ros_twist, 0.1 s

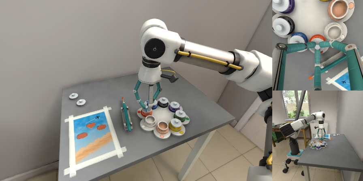R 586 -267 44, 1 0 -100, -19 98 0, 8, tips 0 -10 198, 8 5 198, -9 5 197. Base. Camera 246 -69 441, 72 -31 -62, -39 -92 1

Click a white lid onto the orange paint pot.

twist: {linear: {x: 0.003, y: -0.001, z: 0.019}, angular: {x: 0.00, y: 0.00, z: 0.00}}
gripper: {position: 0.007}
thumb: {thumb_x: 0.000, thumb_y: -0.035, thumb_z: 0.005}
index: {index_x: 0.046, index_y: 0.020, index_z: 0.010}
middle: {middle_x: -0.046, middle_y: 0.021, middle_z: 0.010}
cmd_vel: {linear: {x: 0.000, y: 0.000}, angular: {z: 0.00}}
